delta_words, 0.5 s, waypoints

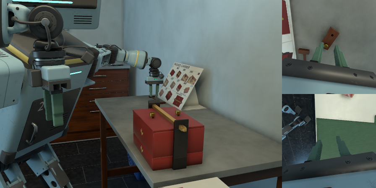R -196 188 582, 1 100 0, 59 -1 -81, 41. L 87 389 1709, -1 100 -1, -96 -1 -28, 30. Base. Camera 479, 0 22 98, 100 -1 0

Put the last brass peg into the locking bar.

R left 1 up 1 away 1 tipaway 0 L down 6 away 19 tipaway 1 B500499500
